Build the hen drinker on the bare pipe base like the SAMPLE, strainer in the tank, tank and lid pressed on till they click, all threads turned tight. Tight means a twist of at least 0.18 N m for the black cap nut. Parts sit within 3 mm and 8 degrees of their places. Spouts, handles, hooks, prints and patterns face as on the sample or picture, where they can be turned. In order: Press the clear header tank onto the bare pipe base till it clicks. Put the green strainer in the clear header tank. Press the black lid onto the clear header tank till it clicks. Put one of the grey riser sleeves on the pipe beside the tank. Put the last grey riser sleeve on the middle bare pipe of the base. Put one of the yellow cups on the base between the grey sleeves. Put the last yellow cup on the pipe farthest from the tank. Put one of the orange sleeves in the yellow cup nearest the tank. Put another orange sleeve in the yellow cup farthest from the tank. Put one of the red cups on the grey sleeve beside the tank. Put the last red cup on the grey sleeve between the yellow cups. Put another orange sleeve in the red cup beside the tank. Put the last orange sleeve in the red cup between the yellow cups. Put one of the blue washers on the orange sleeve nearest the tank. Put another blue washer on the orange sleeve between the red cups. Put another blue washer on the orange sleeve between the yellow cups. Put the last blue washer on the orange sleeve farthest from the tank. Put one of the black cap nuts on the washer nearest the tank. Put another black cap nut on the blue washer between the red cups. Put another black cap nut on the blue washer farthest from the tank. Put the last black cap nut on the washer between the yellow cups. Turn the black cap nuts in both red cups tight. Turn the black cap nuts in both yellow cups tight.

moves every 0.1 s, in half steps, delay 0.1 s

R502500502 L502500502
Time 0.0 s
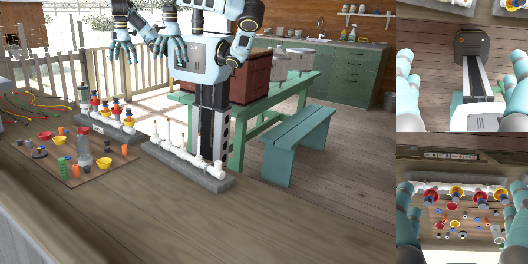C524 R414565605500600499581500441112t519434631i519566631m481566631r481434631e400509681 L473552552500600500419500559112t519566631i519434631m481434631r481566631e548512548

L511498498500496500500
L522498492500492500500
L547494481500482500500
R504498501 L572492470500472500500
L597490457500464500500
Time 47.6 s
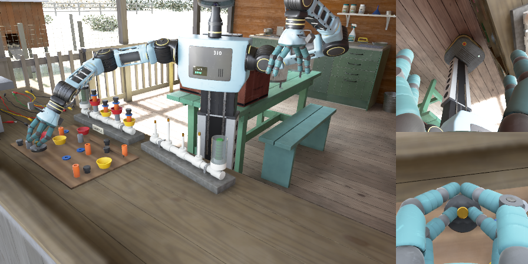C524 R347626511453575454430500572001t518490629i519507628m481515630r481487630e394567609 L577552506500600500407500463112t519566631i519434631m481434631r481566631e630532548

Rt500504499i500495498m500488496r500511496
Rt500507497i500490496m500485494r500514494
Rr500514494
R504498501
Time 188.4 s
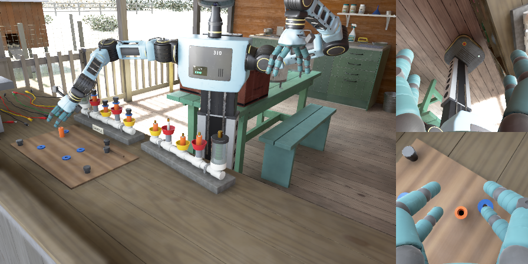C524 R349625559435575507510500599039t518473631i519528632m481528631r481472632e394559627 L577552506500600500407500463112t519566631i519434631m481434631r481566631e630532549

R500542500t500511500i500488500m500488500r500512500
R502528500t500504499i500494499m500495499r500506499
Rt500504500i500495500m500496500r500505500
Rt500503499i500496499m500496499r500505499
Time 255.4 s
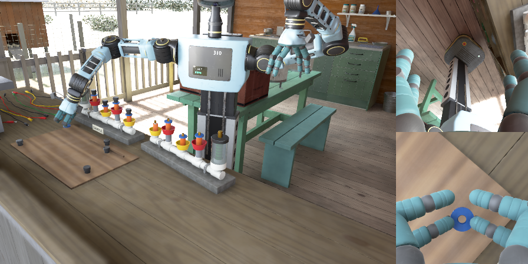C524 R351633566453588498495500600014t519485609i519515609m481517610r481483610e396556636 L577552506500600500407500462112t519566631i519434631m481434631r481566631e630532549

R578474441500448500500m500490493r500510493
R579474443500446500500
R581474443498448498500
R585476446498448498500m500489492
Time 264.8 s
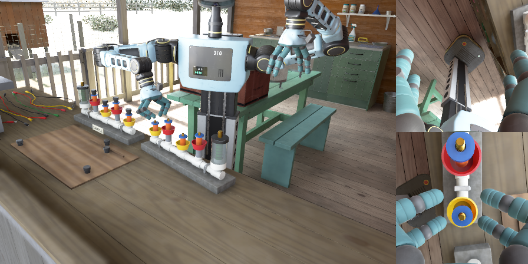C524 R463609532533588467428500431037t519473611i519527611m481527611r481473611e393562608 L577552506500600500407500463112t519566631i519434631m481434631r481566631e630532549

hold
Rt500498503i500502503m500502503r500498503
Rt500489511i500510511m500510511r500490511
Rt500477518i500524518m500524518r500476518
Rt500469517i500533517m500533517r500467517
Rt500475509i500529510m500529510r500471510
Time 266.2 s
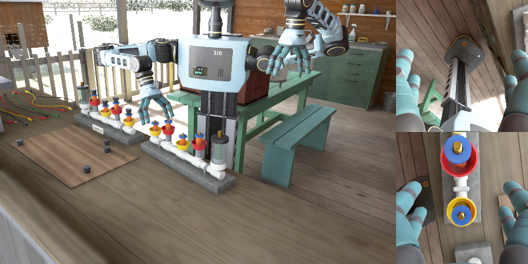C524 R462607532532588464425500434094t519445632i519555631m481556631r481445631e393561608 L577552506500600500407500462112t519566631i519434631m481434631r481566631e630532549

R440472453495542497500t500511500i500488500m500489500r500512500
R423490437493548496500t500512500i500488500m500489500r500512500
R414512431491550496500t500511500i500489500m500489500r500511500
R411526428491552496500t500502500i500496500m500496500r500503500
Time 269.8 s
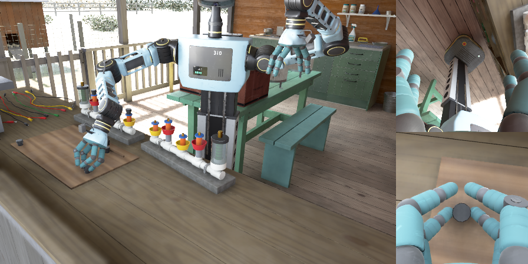C524 R403635482466576444414500551001t519490628i519507627m481518630r481481630e403576586 L577552506500600500407500462112t519566631i519434631m481434631r481566631e630532549

R500470502t500493504i500510505m500500501r500501501
R500462502r500502501
R502462502i500510504
R502468502m500498500
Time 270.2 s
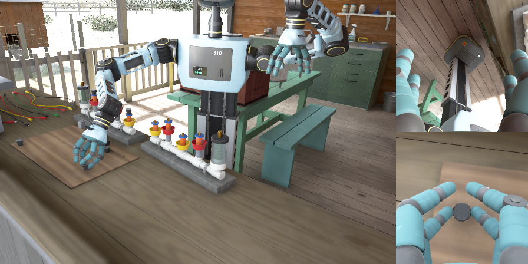C524 R403631482466575444414500551014t519484631i519514630m481520632r481480632e402575586 L577552506500600500407500463112t519566631i519434631m481434631r481566631e630532549

Rt500499500r500504500
Rm500496499
R500496502r500504499
Rm500495499
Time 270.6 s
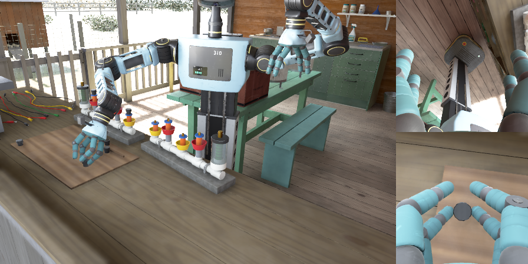C524 R403628482466575444414500551018t519483631i519517631m481520632r481481632e402573587 L577552506500600500407500462112t519566631i519434631m481434631r481566631e630532549

Rr500504498
Rr500504498
R502498502m500494498
R514494503500498500500r500505498
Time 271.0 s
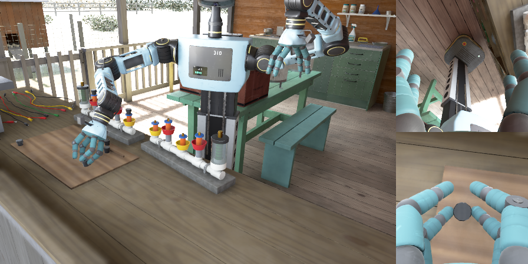C524 R403628482466575444414500551018t519483631i519517631m481519632r481481632e402573587 L577552506500600500407500463112t519566631i519434631m481434631r481566631e630532549

R530486502500494500500
R559476500500490500500m500494498
R584464499500486500500r500506498
R610454501500480500500m500493498
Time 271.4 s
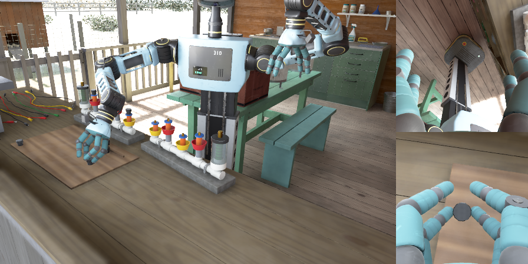C524 R409625482468575443413500549018t519483631i519517631m481519631r481481631e402573586 L577552506500600500407500463112t519566631i519434631m481434631r481566631e630532549

R627448500500478500500
R637444498500476500500r500507498
R639442498500476500500e521484457
R641442499500474498500m500492498
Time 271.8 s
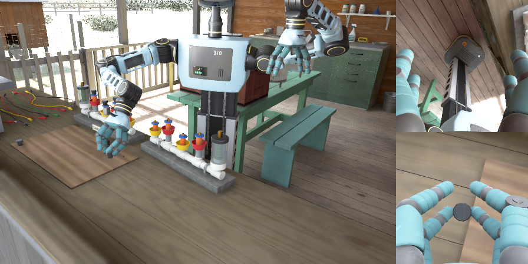C524 R429618482475575439408499538018t519483631i519517631m481519631r481481631e403572583 L577552506500600500407500463112t519566631i519434631m481434631r481566631e630532549

R641442499500474498500
R641442499500474500500m500492497r500508498
R641442501500476500500
R641440501500476500500m500492497
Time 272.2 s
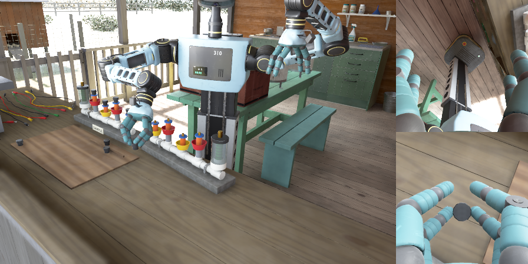C524 R454607481484575436403499523018t519483631i519517631m481518631r481481631e410569572 L577552506500600500407500463112t519566631i519434631m481434631r481566631e630532549

R641440501500474498500
R641440499500474498500m500492497r500509498
R641442499498474500500
R643444501498474500500m500491497
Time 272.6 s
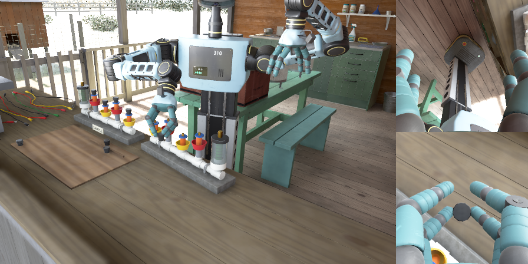C524 R477598481493576435400500510018t519483631i519517631m481518631r481481632e419566563 L577552506500600500407500463112t519566631i519434631m481434631r481566631e630532549

R641448501498476500500r500510497
R628460502500478498500
R608472502500480498500
R577490502
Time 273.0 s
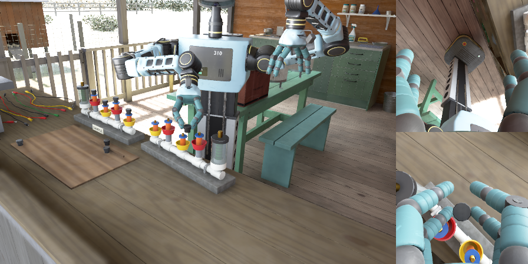C524 R496592481500576434400500499018t519483631i519517631m481518631r481481632e429563556 L577552506500600500407500463112t519566631i519434631m481434631r481566631e630532549

R551502502498490500500
R526506503498494500500m500490497r500511496
hold
hold
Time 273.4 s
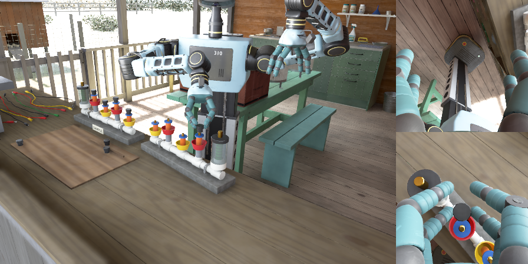C524 R505592481504575434400500493018t519483631i519517631m481519631r481482631e435562553 L577552506500600500407500463112t519566631i519434631m481434631r481566631e630532549

hold
Rm500489497r500511496
hold
hold
R498500512m500488497
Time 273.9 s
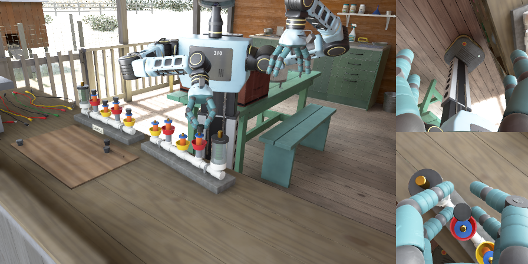C524 R505592481504575434400500493018t519483631i519517631m481519631r481482631e435562553 L577552506500600500407500463112t519566631i519434631m481434631r481566631e630532549

R496500522
R495502532
R494504538m500487496r500511496
R495508534
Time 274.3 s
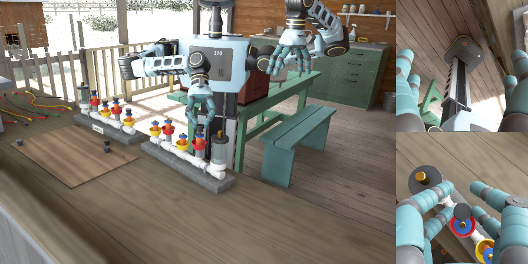C524 R505592483505575434400500493018t519483631i519517631m481519632r481482631e434563553 L577552506500600500407500462112t519566631i519434631m481434631r481566631e630532549

R495512525m500487495
R497514516
R498516510
R499518506m500487495r500512496
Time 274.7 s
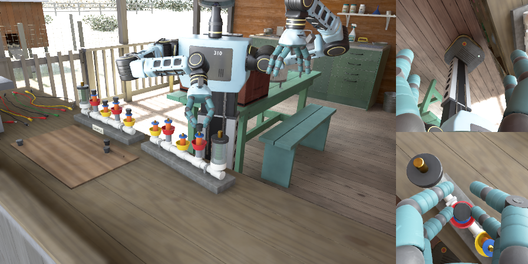C524 R504594487505575434400500493018t519483631i519517631m481518632r481482631e432564555 L577552506500600500407500463112t519566631i519434631m481434631r481566631e630532549

R499518504m500487495
R499514504
hold
hold
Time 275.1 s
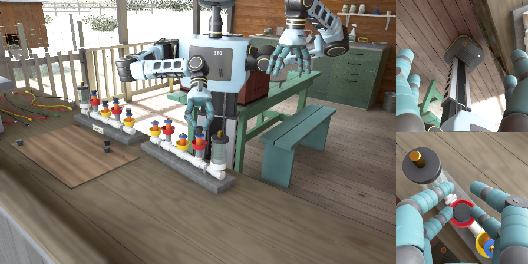C524 R504596488505575434400500493018t519483631i519517631m481518631r481482631e432565555 L577552506500600500407500463112t519566631i519434631m481434631r481566631e630532549

Rm500486495r500513496
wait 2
Rt500488500i500512500m500499497r500500497
Rt500480500i500520500m500510498r500489498
Rm500513498r500486499
Rm500515500r500485500
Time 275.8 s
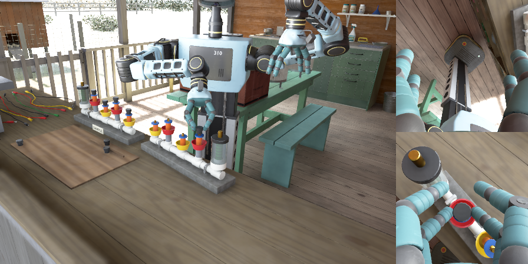C524 R504597488504575434400500493036t519473632i519525631m481520630r481480630e432565555 L577552506500600500407500462112t519566631i519434631m481434631r481566631e630532549

Rm500512501r500489501
Rr500493501
Rr500496501
R498498502m500502501
